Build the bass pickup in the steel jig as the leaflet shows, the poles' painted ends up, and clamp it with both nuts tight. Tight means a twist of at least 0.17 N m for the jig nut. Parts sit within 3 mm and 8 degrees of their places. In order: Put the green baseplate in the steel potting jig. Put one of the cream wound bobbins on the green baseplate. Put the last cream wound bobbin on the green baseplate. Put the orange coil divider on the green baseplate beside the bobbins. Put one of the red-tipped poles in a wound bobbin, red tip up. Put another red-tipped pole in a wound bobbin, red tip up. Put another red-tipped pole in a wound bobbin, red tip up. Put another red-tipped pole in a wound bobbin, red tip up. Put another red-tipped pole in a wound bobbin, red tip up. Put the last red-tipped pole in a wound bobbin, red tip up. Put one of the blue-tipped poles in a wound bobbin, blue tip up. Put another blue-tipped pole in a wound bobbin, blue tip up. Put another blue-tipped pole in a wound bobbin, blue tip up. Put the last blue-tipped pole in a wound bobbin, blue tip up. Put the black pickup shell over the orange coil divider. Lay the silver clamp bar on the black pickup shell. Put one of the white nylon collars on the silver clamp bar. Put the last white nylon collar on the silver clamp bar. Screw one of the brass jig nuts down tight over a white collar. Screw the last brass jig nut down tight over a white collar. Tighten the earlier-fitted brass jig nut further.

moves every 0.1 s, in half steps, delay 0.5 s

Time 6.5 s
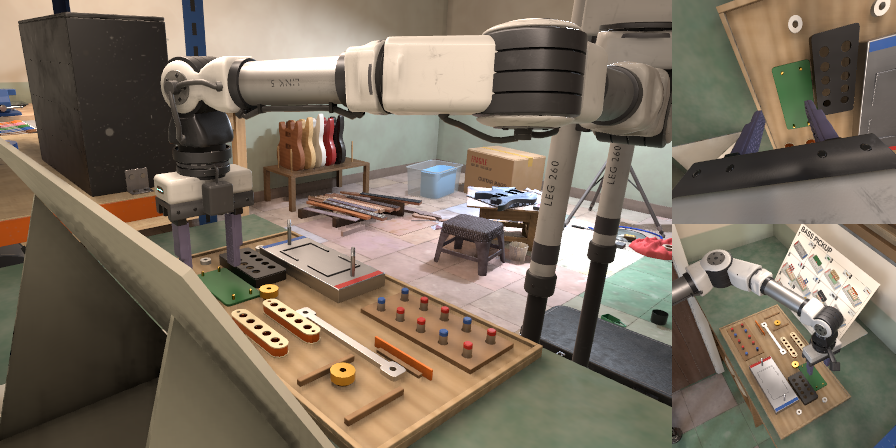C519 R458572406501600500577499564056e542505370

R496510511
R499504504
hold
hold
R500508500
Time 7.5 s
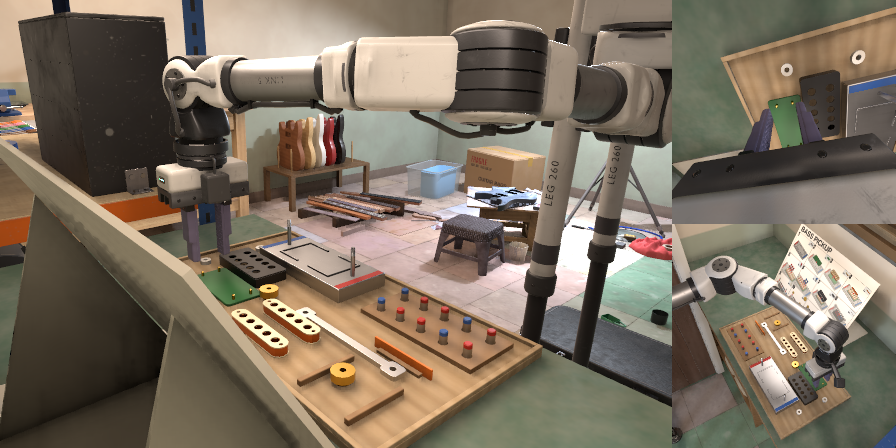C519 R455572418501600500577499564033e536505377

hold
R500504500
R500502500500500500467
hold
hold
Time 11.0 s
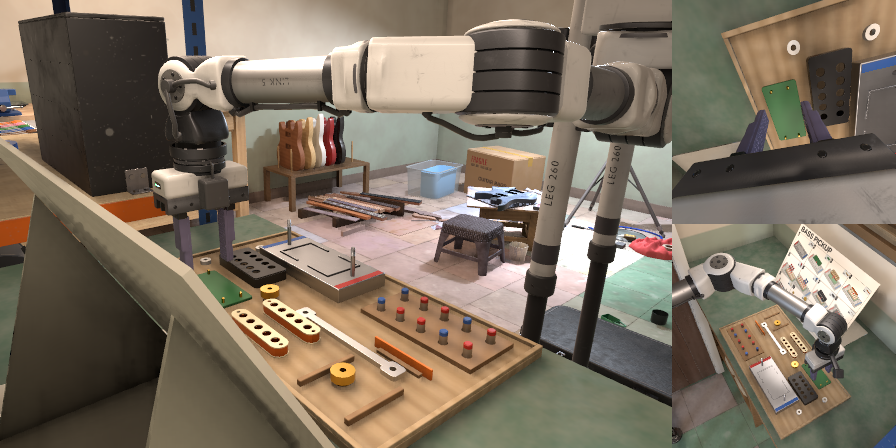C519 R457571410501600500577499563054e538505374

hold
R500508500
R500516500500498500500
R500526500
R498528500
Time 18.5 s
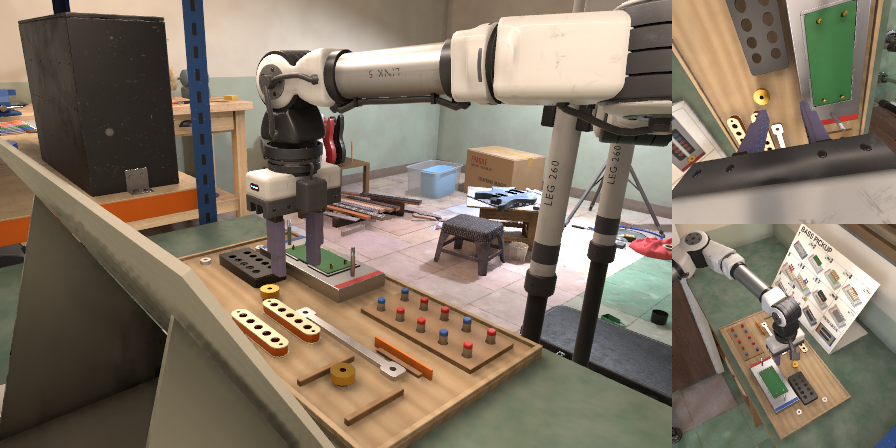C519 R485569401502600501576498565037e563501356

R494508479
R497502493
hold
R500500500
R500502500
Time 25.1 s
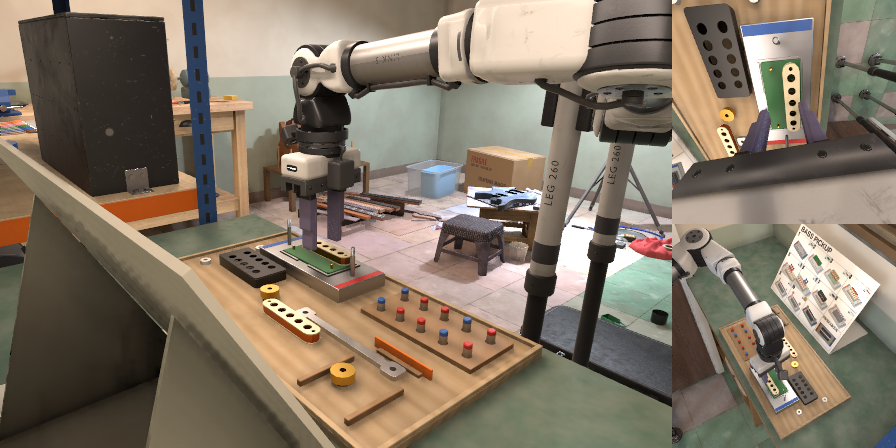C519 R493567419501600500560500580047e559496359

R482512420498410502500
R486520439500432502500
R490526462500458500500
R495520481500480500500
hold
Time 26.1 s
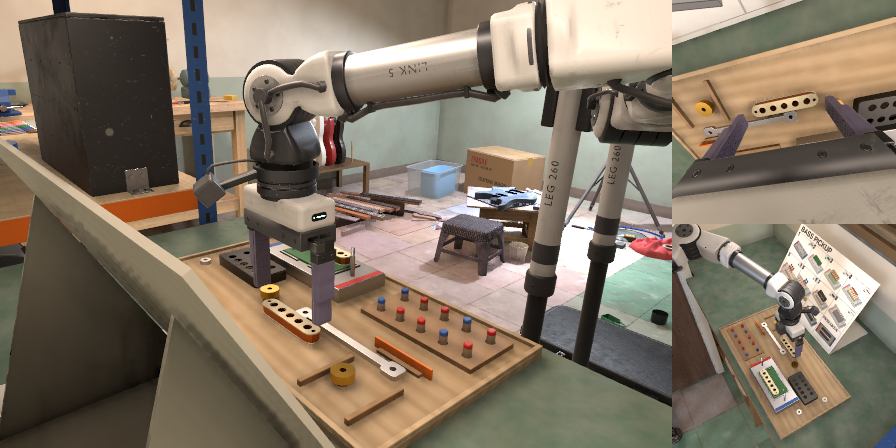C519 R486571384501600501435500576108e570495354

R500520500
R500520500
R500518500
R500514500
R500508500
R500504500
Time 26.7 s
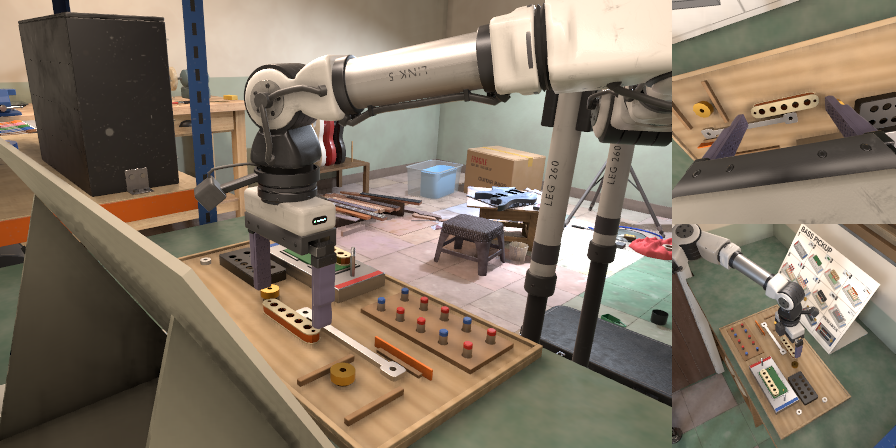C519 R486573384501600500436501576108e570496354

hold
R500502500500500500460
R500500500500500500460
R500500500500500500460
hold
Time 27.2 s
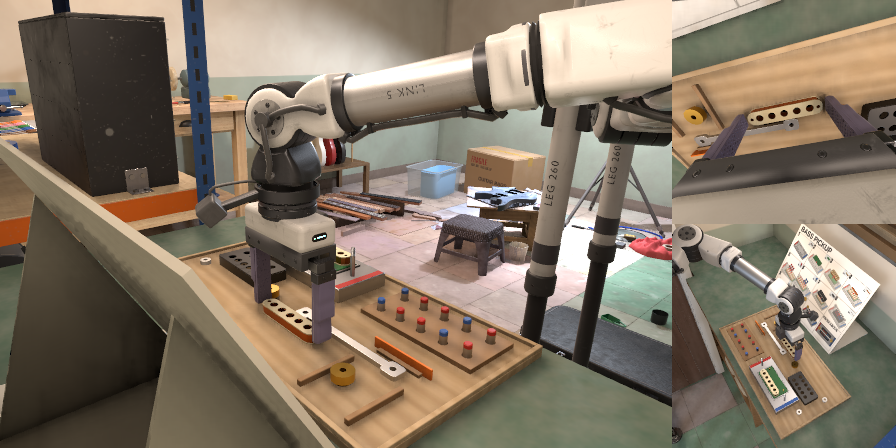C519 R486577384501600500436500577108e569498353

hold
R500500498500500500490
R500500498500500500490
R500500500500500500490
hold
hold
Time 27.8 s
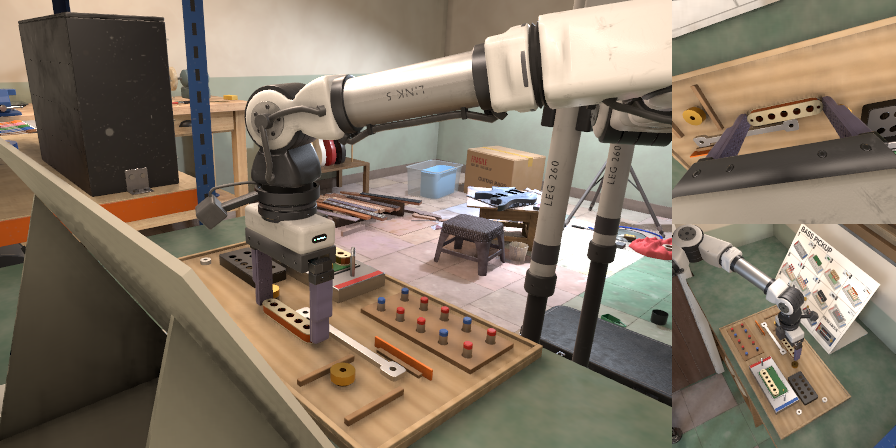C519 R486577385501600500436500577101e569498354

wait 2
R500484500
R501464504
R502444521
R505434541
R509444565
R512464583
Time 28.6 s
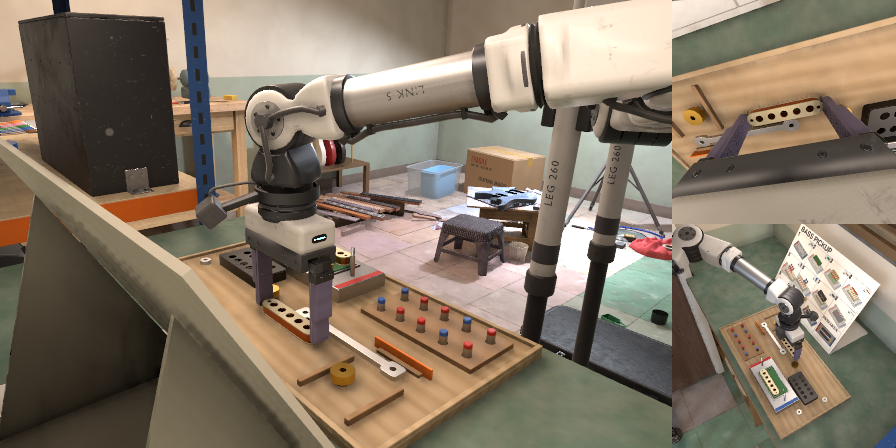C519 R486577384501600500436501577101e569498354

R512484593
R511498597
R510510595
R509518585e460510519
R508524558e472514511
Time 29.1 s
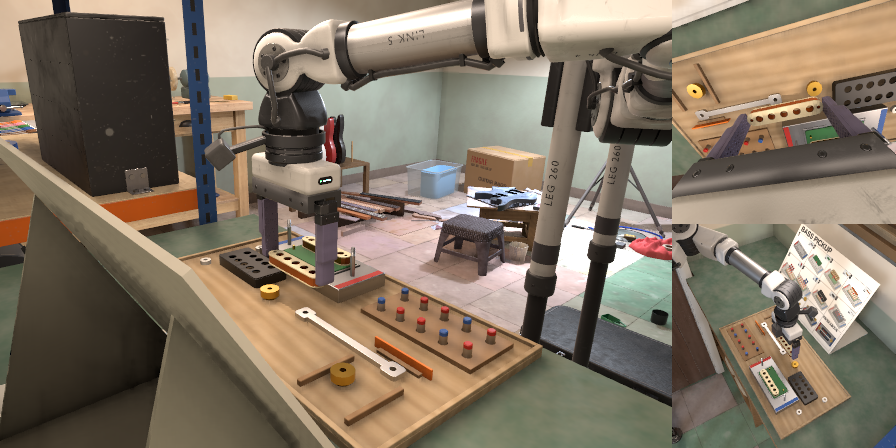C519 R487563395501600500436500577101e569490356

R505528531
R500518512
hold
R500500500
hold
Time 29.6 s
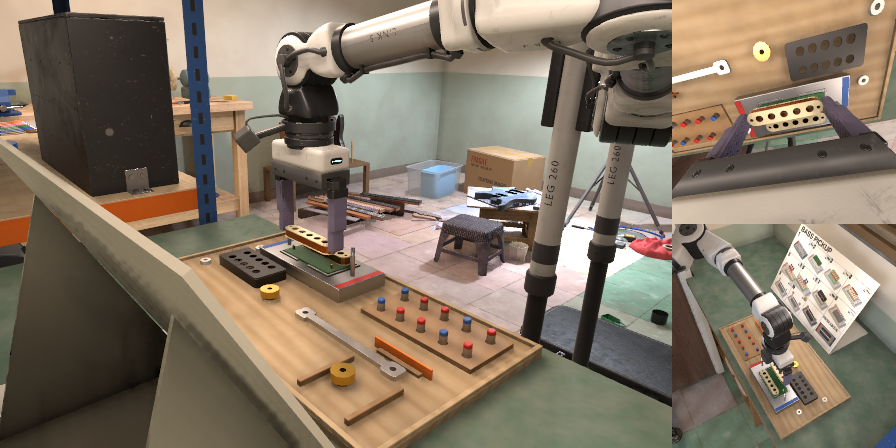C519 R490564419501600500436501577101e560488361

hold
R500502500
R500506498
R500510498
R500512500
R500512500
R500512500
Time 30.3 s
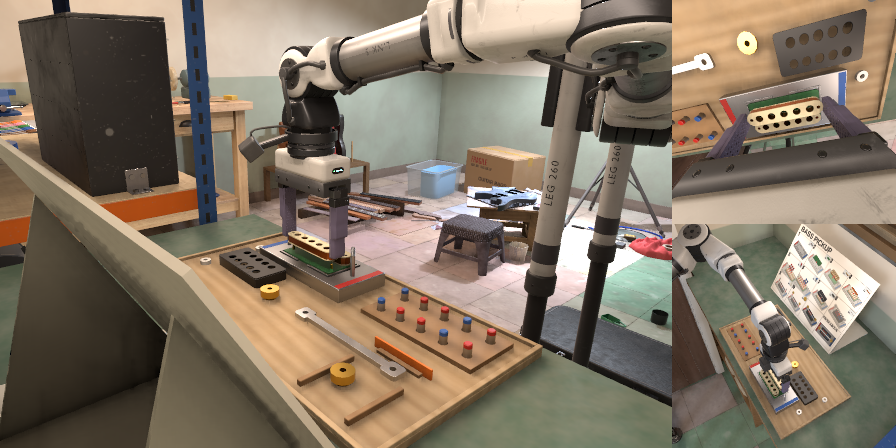C519 R490567421501600500436500577101e557490362

hold
hold
hold
R500502500500500500514
R500502500500500500506
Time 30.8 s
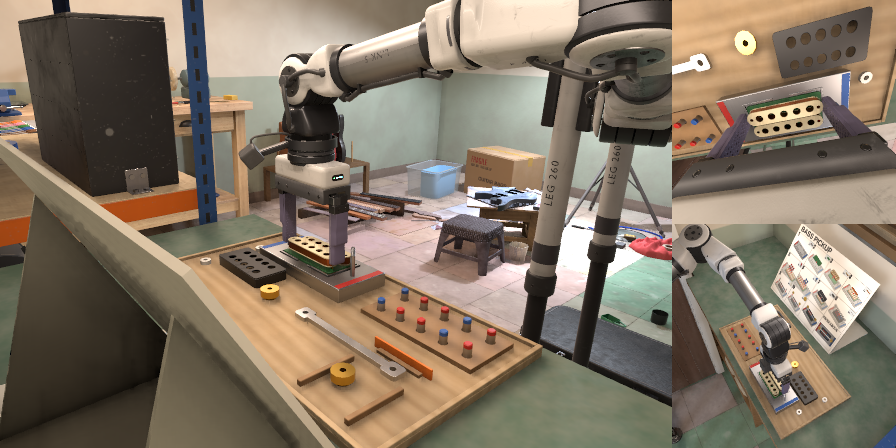C519 R490570421501600500436500577101e557491362

hold
hold
hold
hold
hold
hold
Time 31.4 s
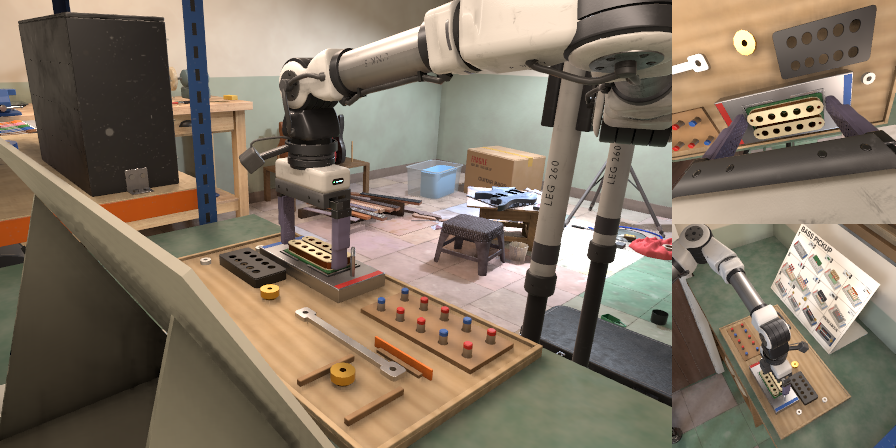C519 R490571421501600500436501577110e557491362

R500476500
R502452498500502500500
R509434483500514500500
R519432463500532500460e541506473
R532456433500556500460e563532454
R545486406500576500460
R551500395500584498500
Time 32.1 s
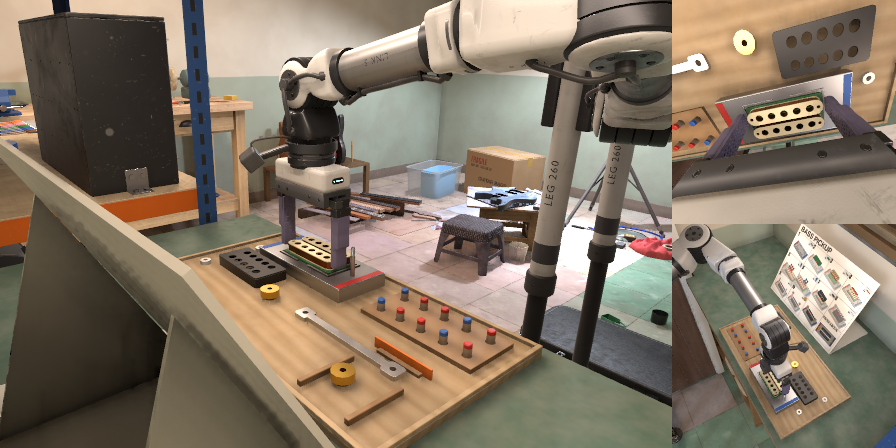C519 R490569421501600500436500577107e557490362

R551500395500586498500
R551502395500586498460
R551502395500588500460
R551502395500588500460
R548504399498584500460
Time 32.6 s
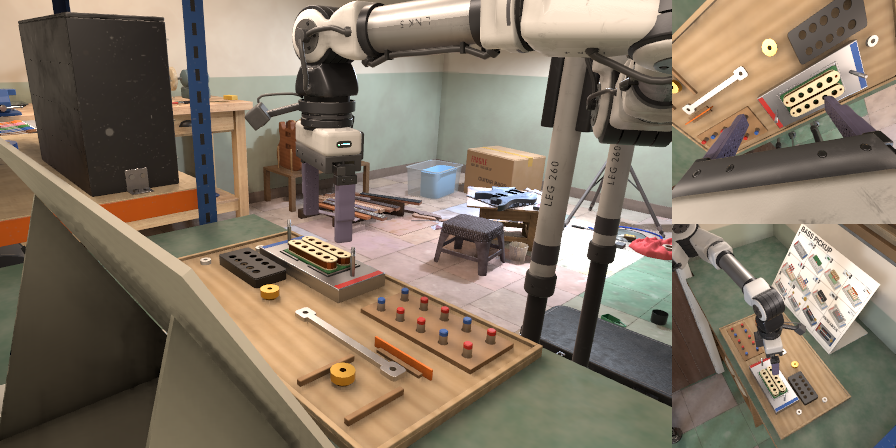C519 R496557408500600500469500595107e571492354

R539532417498568498460
R526560442500548498471
R513568470500526500500
R504556489498510500500
R500532498
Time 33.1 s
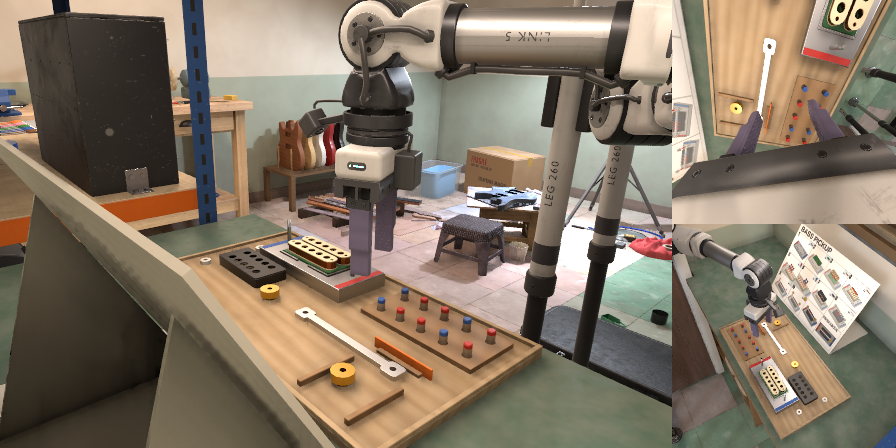C519 R510557380500600501547499588057e595500346

R500512500500500500500
hold
hold
hold
hold
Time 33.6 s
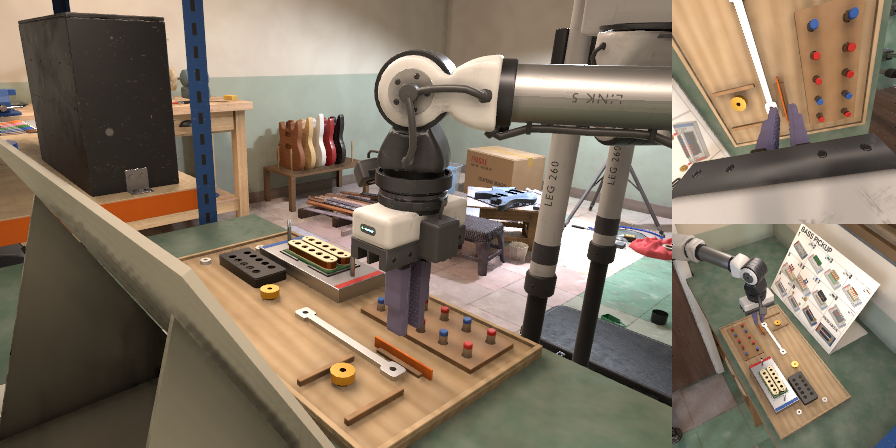C519 R516570366501600501576499564014e605509345

R498506500
R496514497
R498518498
R500518500500500502500
R500514500
R500512500
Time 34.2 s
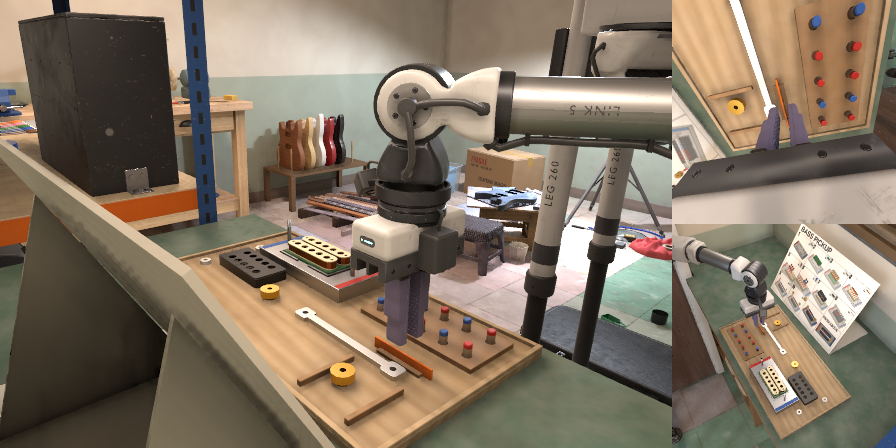C519 R516571366501600501577499564014e605510344

R500508500
R500504500
hold
R500500500500500500486
hold
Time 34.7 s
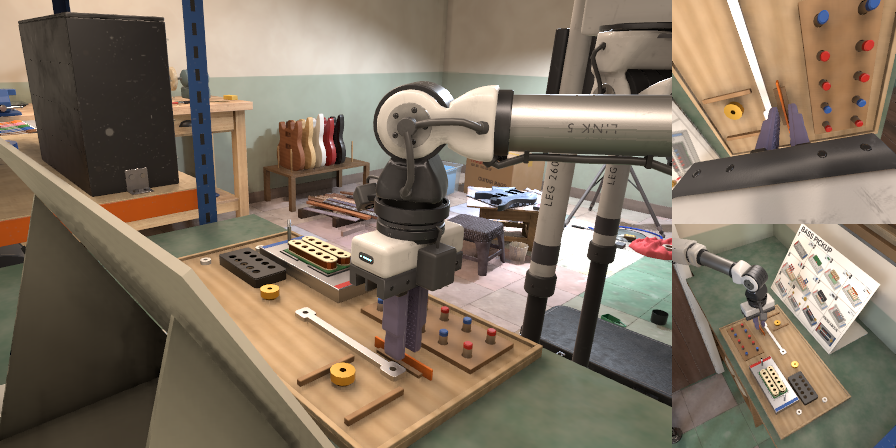C519 R516575366500600500577500564014e605512344

hold
hold
hold
hold
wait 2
R500480502
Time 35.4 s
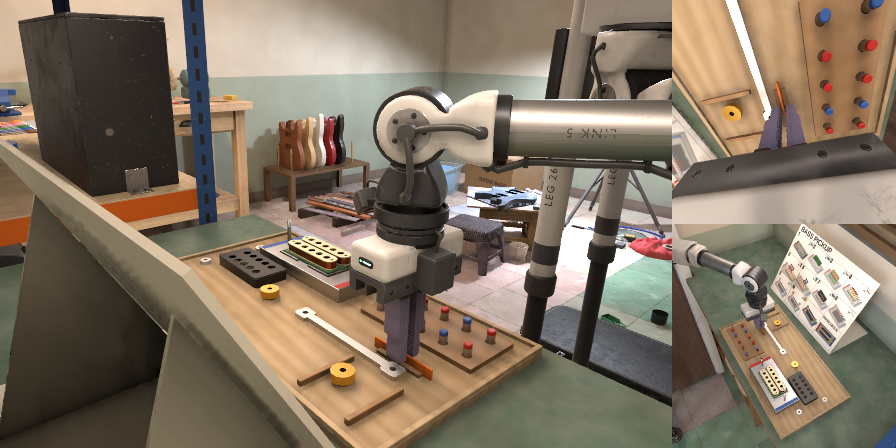C519 R516576366500600500577499564002e605513344

R499456504
R496430513
R489418527
R478434555
R465464581
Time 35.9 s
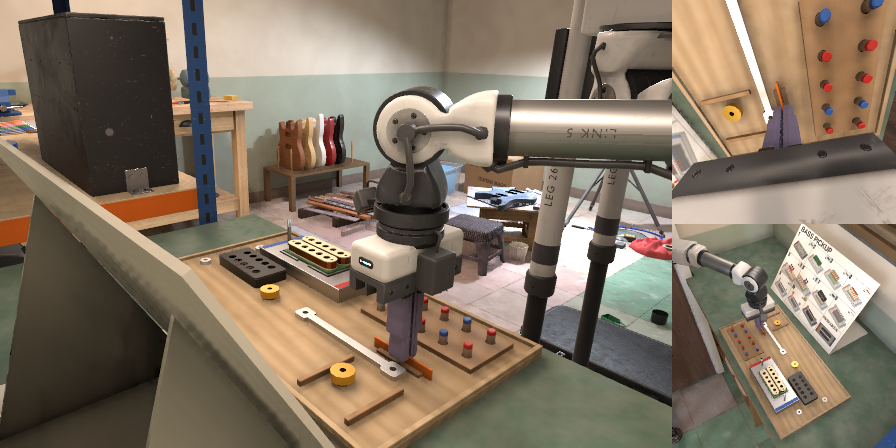C519 R516576366500600501577499564001e605513344

R459486596
R458496600
R458500602e414498517
R458500602
R458500600
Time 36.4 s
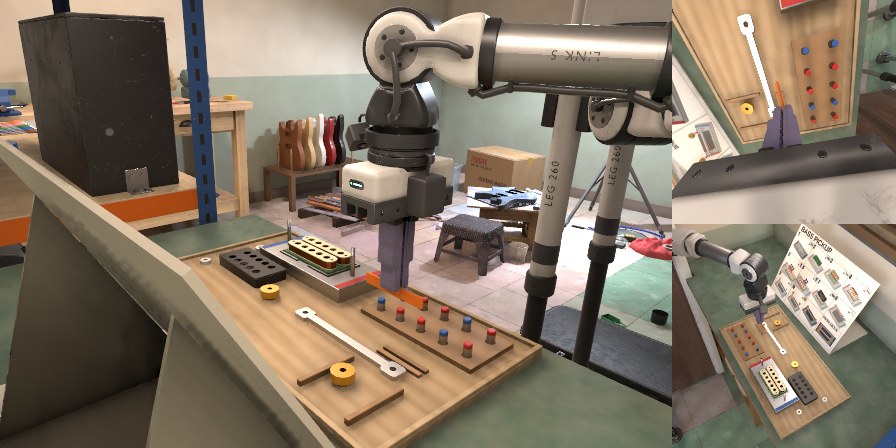C519 R513559375500600500576500565001e601504345

R458502598
R461510597
R464520589
R475532561
R487538528
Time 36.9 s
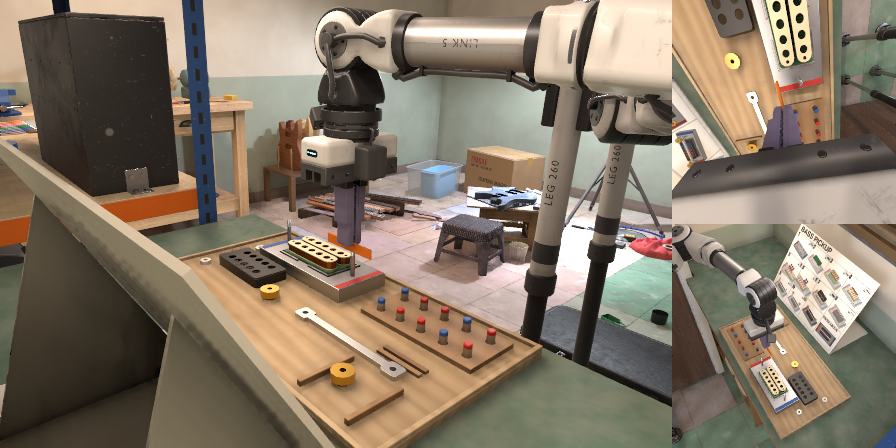C519 R501558401501600500576499564001e579501349

R495528507
hold
R500500500500500498500
hold
R500500500500500500500
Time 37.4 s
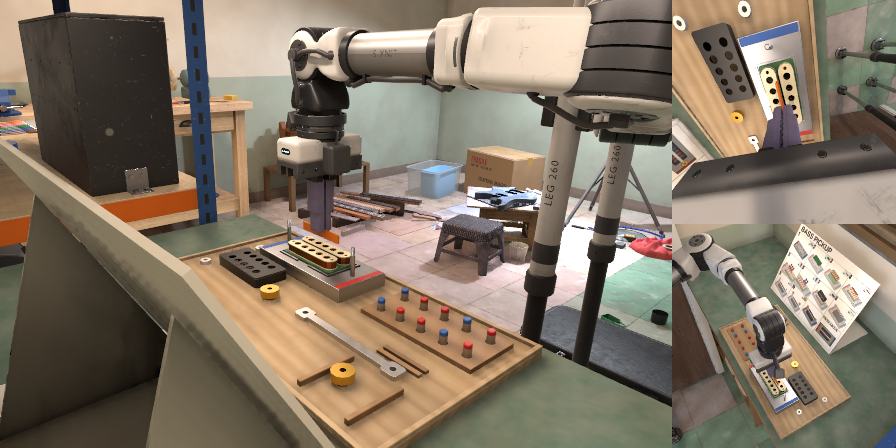C519 R493563423501600500577499564001e558501358

hold
R500504500
R500506500
R500510500
R500512500
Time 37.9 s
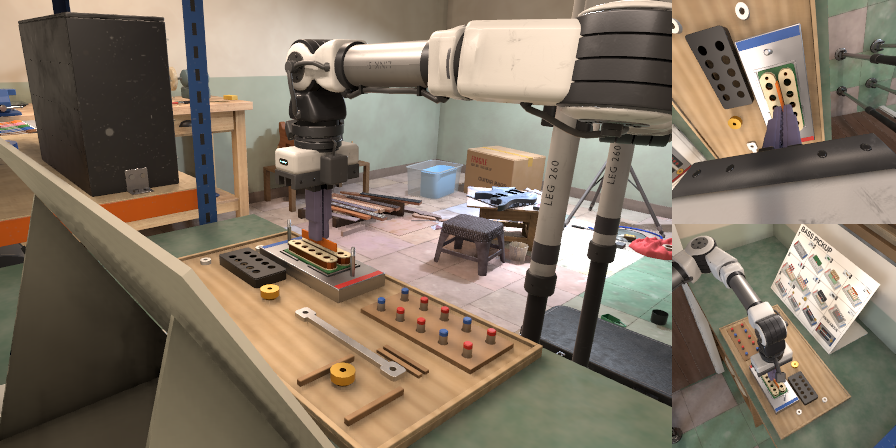C519 R492565423502600500576498564001e557502359

R500514500
R500512500
hold
R500502500
hold
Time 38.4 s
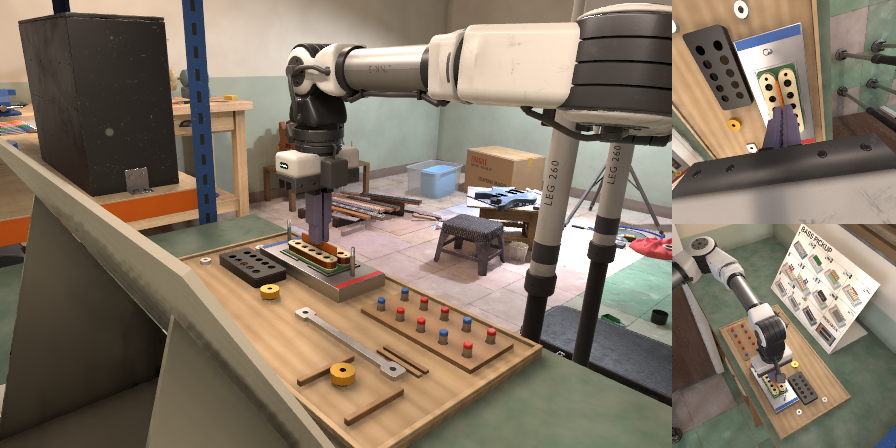C519 R493567423501600500576499565001e557503359

hold
R500500500500500500514
R500500500500500500508
hold
hold
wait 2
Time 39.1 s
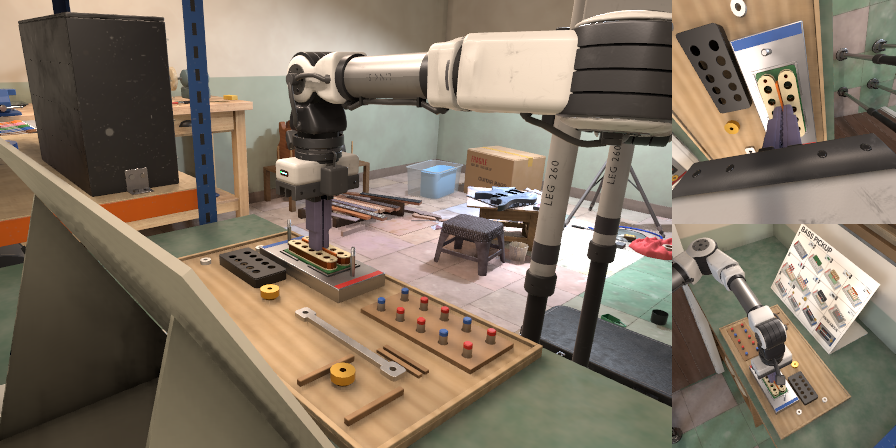C519 R493569423501600500576499564001e557504359

hold
hold
R505484495
R514468488
R536462468
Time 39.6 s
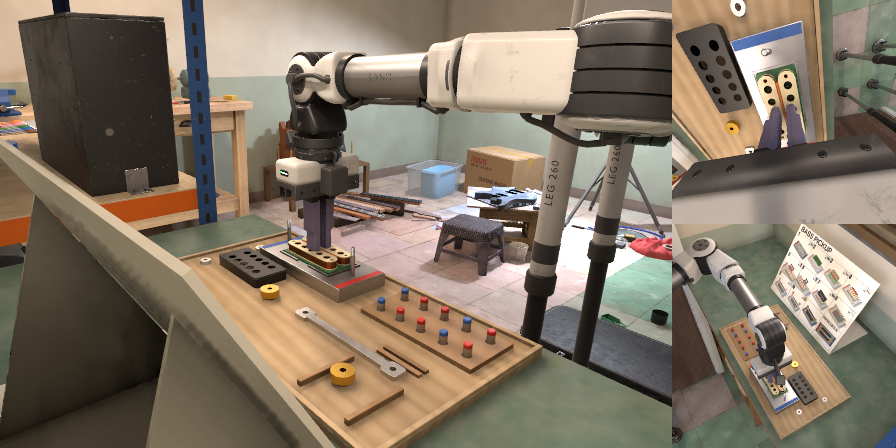C519 R493569423501600500576499564009e557504359

R558470447500500500507
R573482434e593500457
R577494430
R577500430
R577506430
R575520434
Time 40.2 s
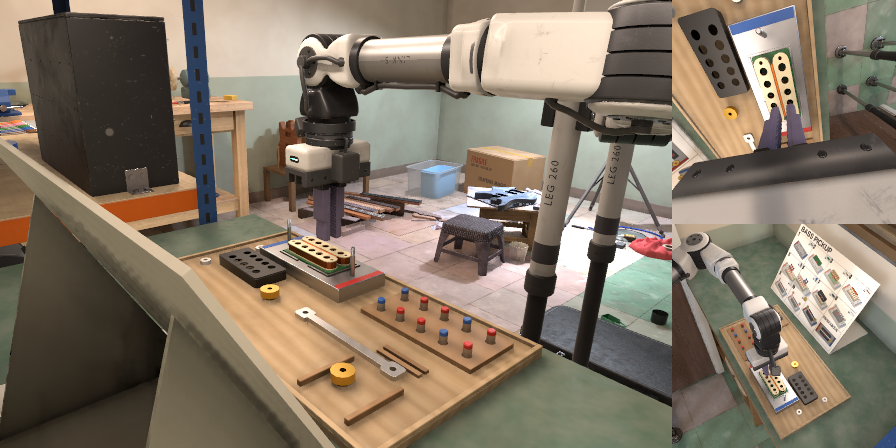C519 R498563418501600500576499565009e562501356

R565534440
R541542461
R520540481
R507524495
R502508498
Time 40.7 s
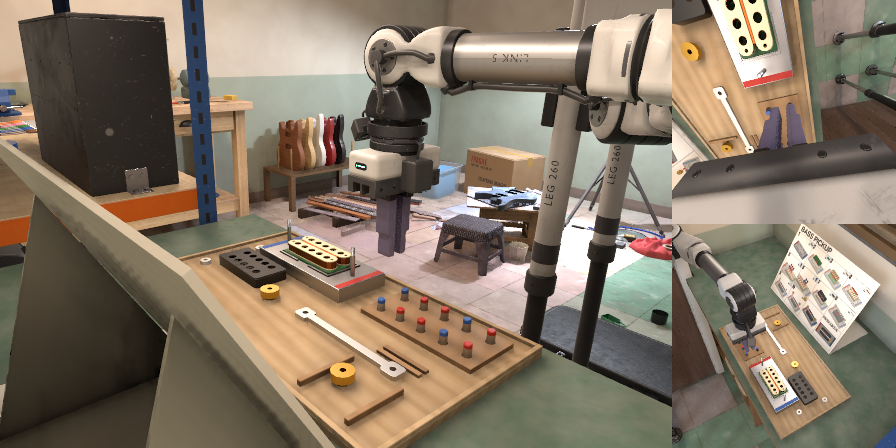C519 R518562400500600501576499564009e589502347

R500500500500498500500
hold
hold
hold
R500508500
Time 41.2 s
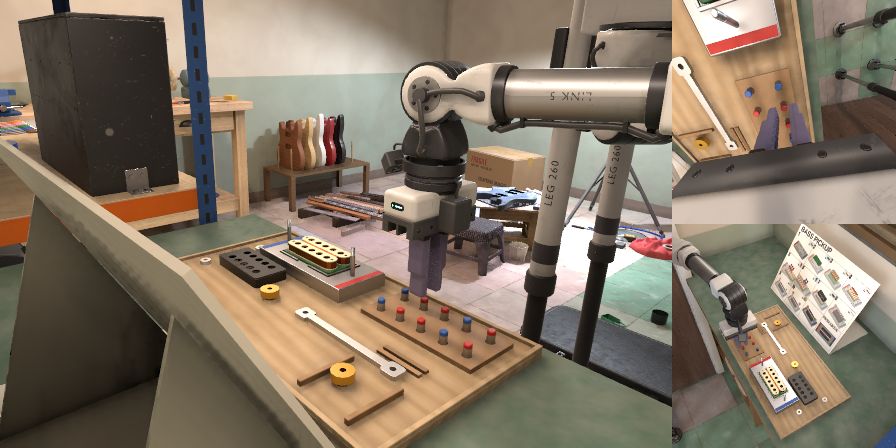C519 R526570393501600501577499564016e603507345

R500516500
R500518500
R500516500
R500510500
R500506500
hold
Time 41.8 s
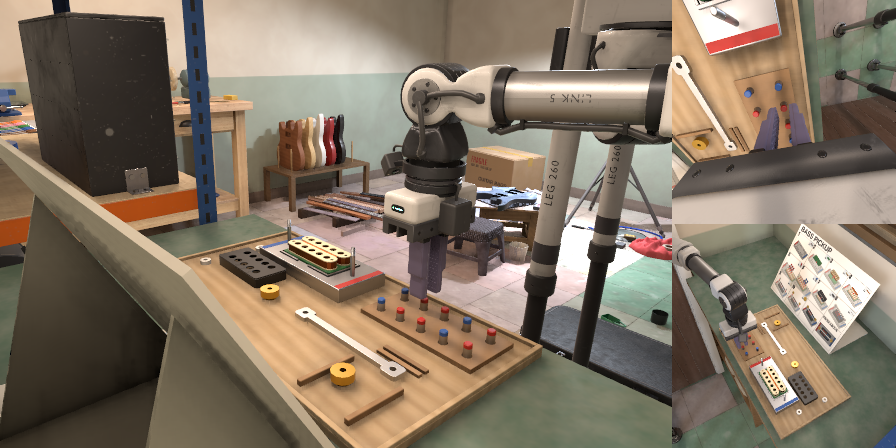C519 R526572393501600501576499565016e603508345

hold
R500500500500500500484
hold
hold
hold
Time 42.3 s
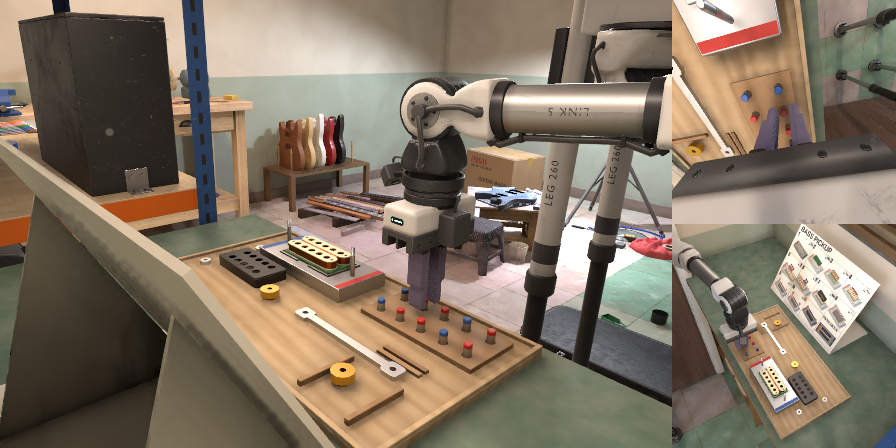C519 R526575393501600501576499565016e603509345

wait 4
R500484500
R497464504
R488442512
R475430526
R458438543
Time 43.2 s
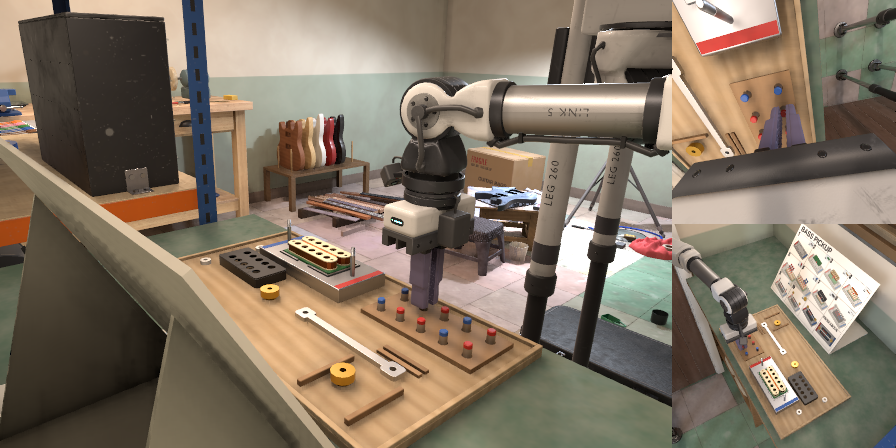C519 R526575393501600501576499565008e603509345

R443458559
R433480567
R431494569e398492527
R433508567e401502531
R438520562e411510531
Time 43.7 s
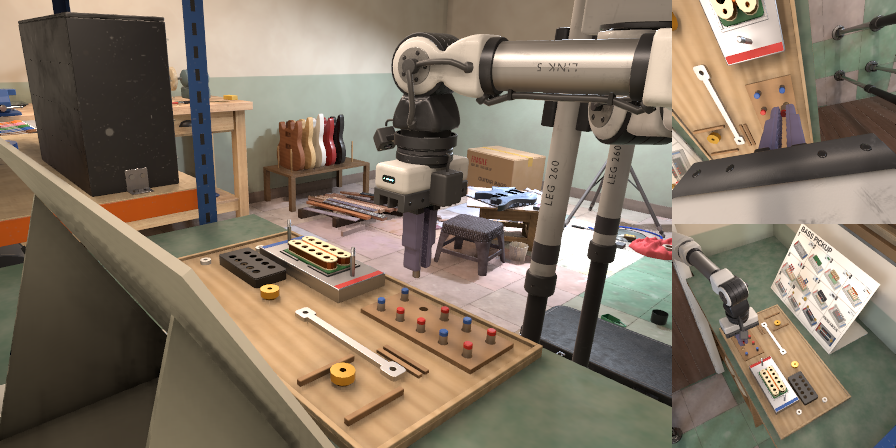C519 R522562396500600501576499565008e600503345

R456528543
R476530522
R493520507
hold
R500500500
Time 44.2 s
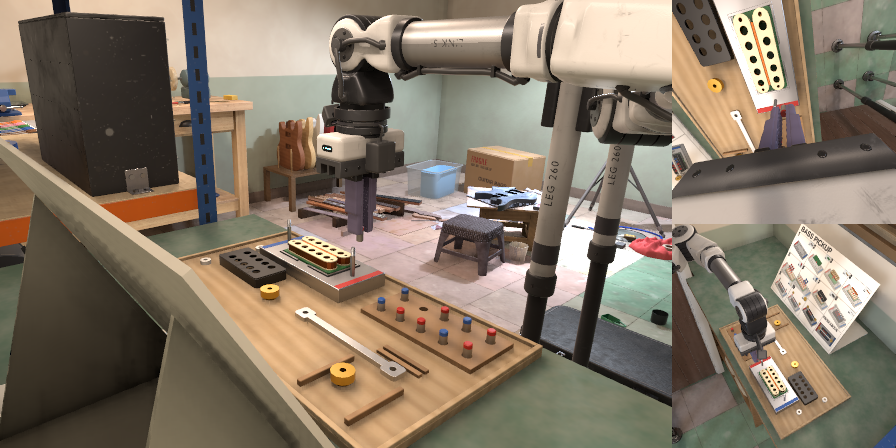C519 R505559414502600501576498565008e574499351

hold
R500500500
R502502500
R502504500
R500508500
R500512500
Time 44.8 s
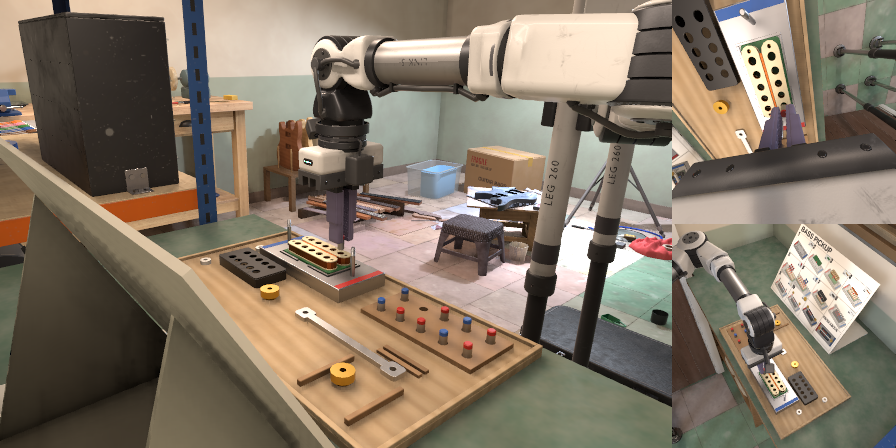C519 R500564419501600501576499565008e565502354

R500514500
R500514500
R498514500
R500512500
R500508500
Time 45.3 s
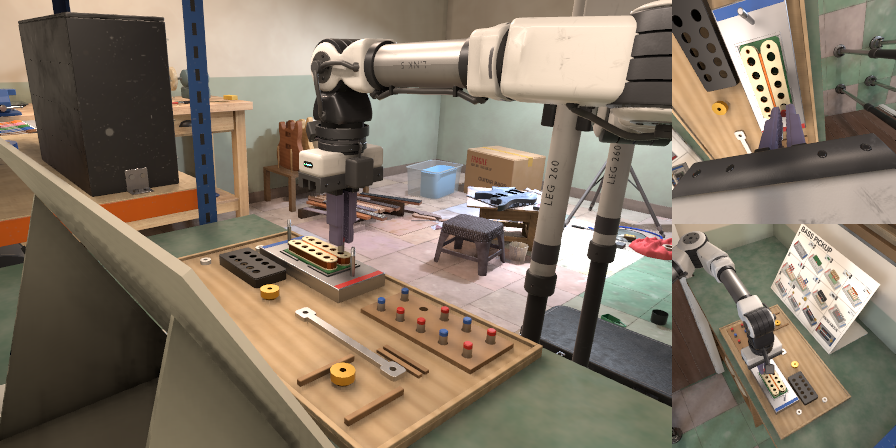C519 R500565419501600501576499565008e565502354

hold
hold
R500500500500500500514
R500500500500500500508
hold
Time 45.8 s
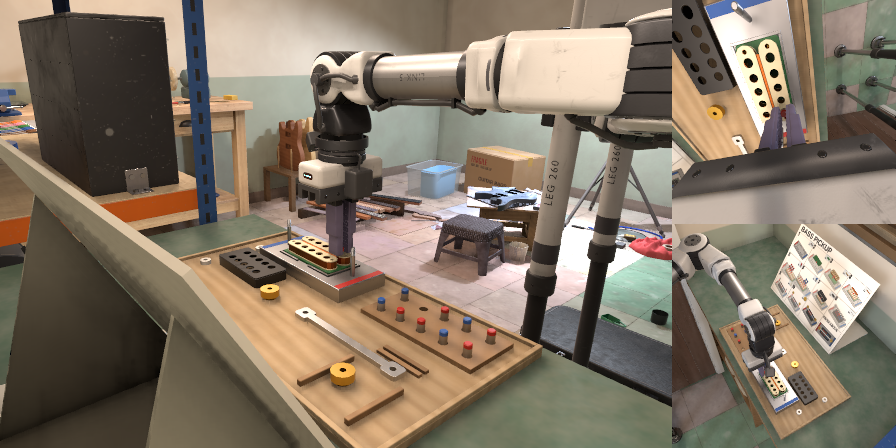C519 R500569419501600501576499565008e565504354

hold
hold
hold
hold
hold
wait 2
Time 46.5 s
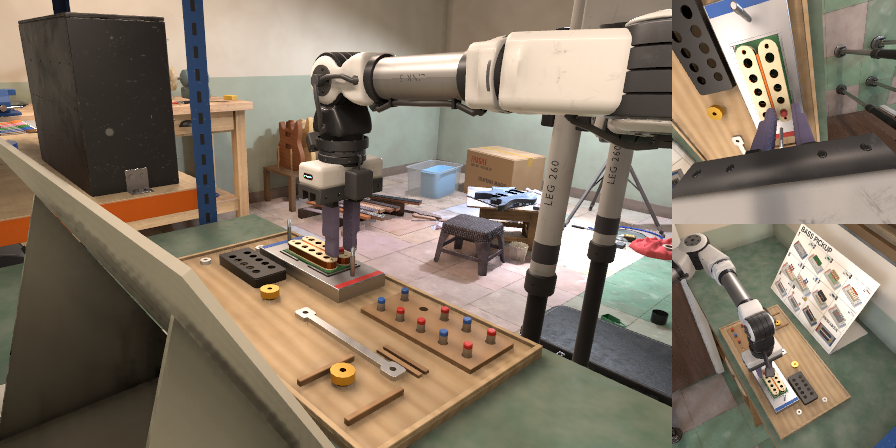C519 R500569419501600501576499565018e565504354

R500484500
R503468494
R515458472
R530462446
R541476426
R545492417
R546500413
R545504415
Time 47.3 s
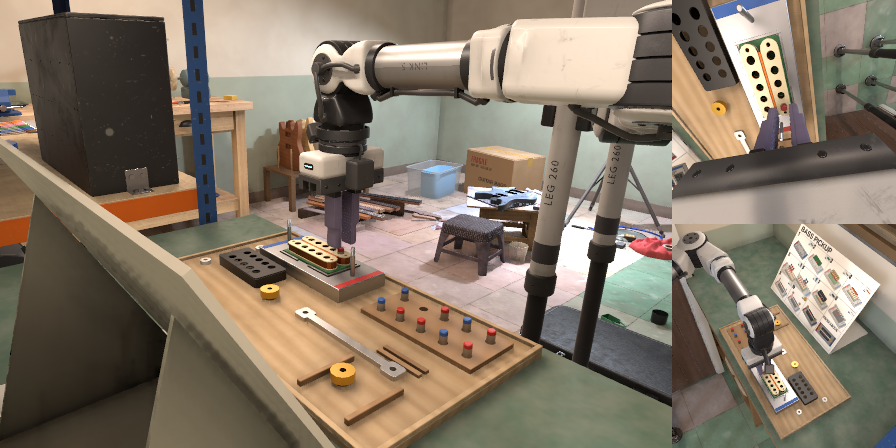C519 R501565418501600501576499565016e566502354

R542524424
R533544439
R519550463
R507540485
R500524498
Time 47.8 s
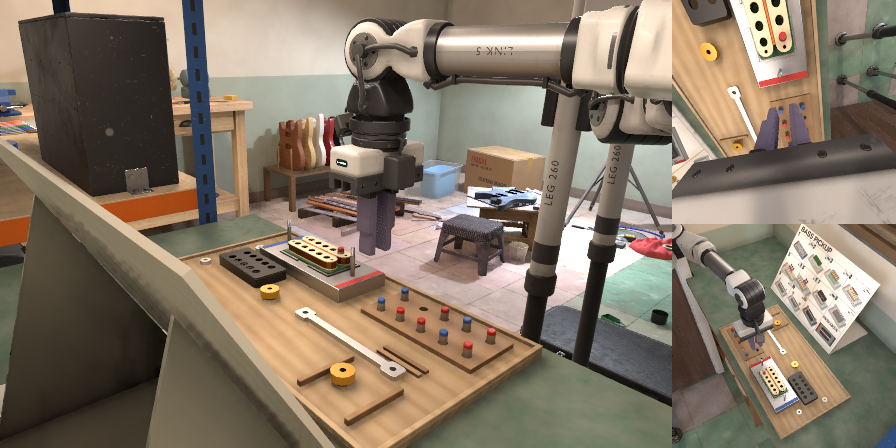C519 R512560397500600501576499565016e586501347

R500508500
hold
hold
R500508500
R500516500
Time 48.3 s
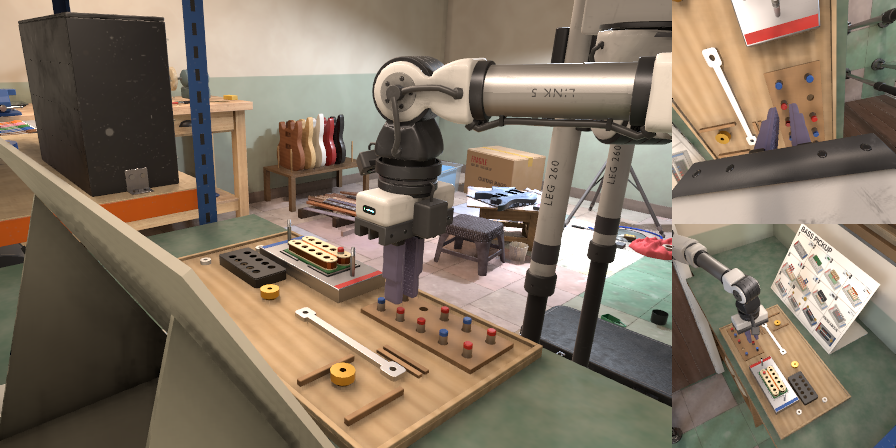C519 R518570386501600501576499565016e599506345

R500518500
R500516500
R500512500
hold
hold
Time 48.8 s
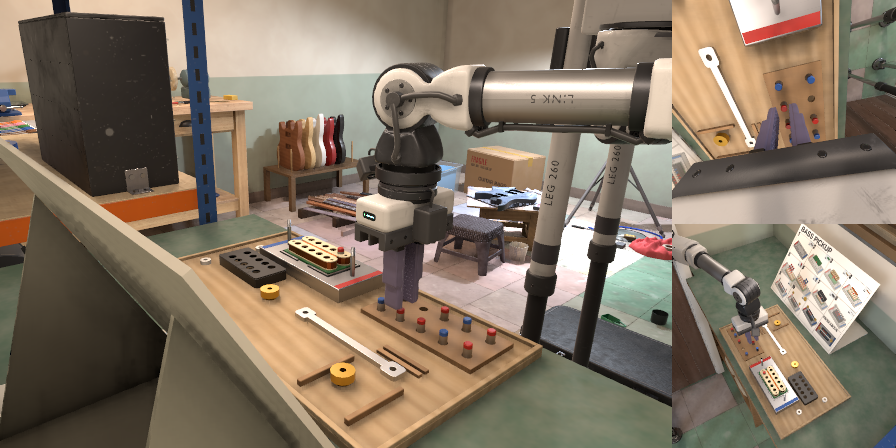C519 R518572386501600501576499565016e599507345

R500500500500500500484
hold
hold
hold
hold
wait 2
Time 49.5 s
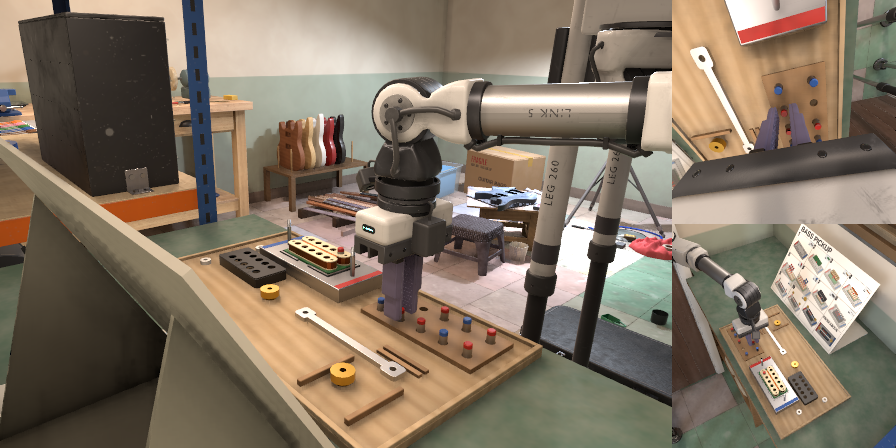C519 R518575386501600501576499565016e599509345

hold
R500484500
R497464504e498488502
R491442515e487476504
R479430527e470464507
R463438546498500500500e441466512
R450456564
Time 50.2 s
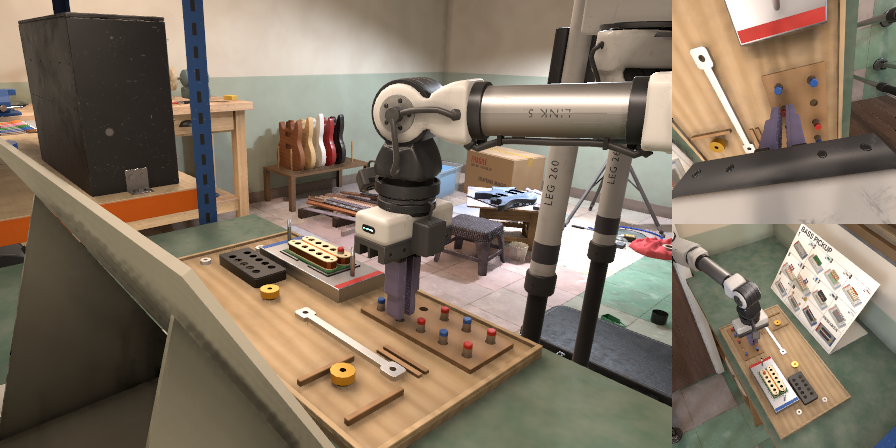C519 R518574386501600501576499565008e599509345

R442478575
R438494576
R440510575
R445520570
R461528548
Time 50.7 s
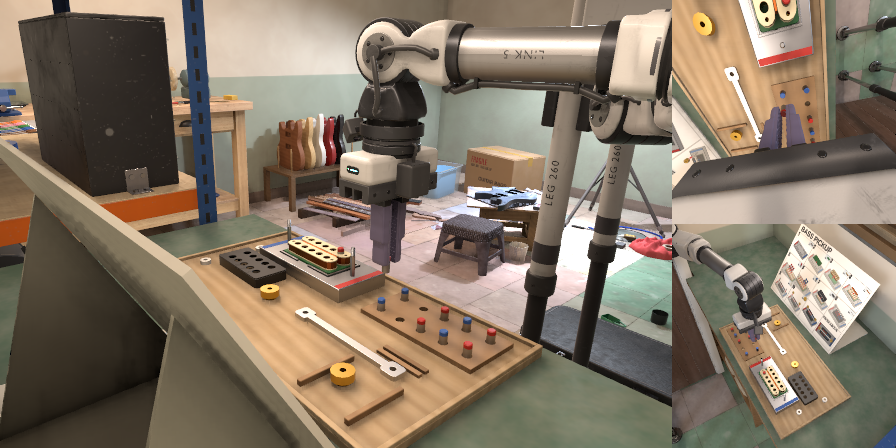C519 R512560393501600500576499565008e592502346

R479530525
R492520509
hold
hold
hold
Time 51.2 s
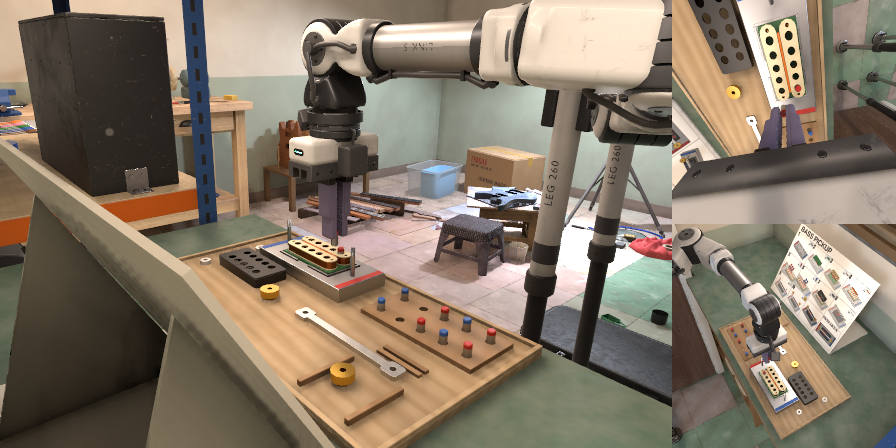C519 R497561413502600500576499565008e568500353

R502502500
R502504500
R500510500
R500512500
R500514500
R500514500
